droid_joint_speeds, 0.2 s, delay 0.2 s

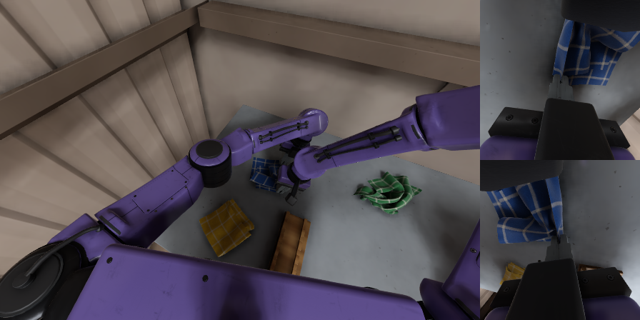R joints 141 6 23 124 -24 -20 50, 399 -95 29, 5 20 -98, -6 -98 -20, 4. L joints 80 -22 90 32 -61 -119 -88, 523 -103 29, -7 21 -98, 6 98 21, 3. Torso joints 747. Base. Head 9 56. Camera 120 11 601, 55 8 -83, 15 -99 0

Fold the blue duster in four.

[0.00, 0.01, -0.02, 0.02, -0.01, 0.02, -0.01, 0.83, 0.00, 0.02, 0.01, 0.03, -0.02, 0.05, -0.02, 0.83, 0.000, 0.000, 0.000, 0.00, 0.00, 0.00]
